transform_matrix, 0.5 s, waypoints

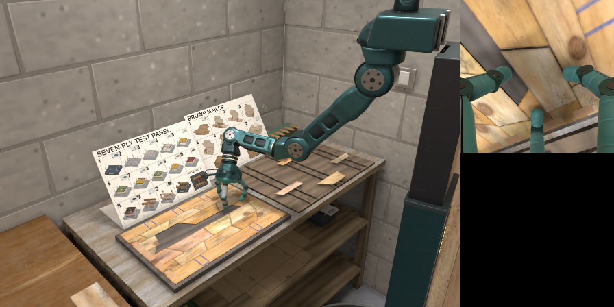R 542 93 40, 1 -1 -100, 28 -96 1, 73, tips 0 -45 153, 39 22 153, -39 22 153. Base. Camera -203 1150 867, 51 -74 -44, -83 -56 -3
matrix: 0.960 0.278 0.007 0.542 0.278 -0.960 -0.006 0.093 0.005 0.008 -1.000 0.040; gripper: 0.073; thumb: 0.000 -0.045 0.153; index: 0.039 0.022 0.153; middle: -0.039 0.022 0.153
base: 0.000 0.000 0.000

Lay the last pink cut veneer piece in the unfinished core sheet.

matrix: 0.960 0.278 0.007 0.542 0.278 -0.960 -0.006 0.093 0.005 0.008 -1.000 0.083; index: 0.039 0.023 0.153
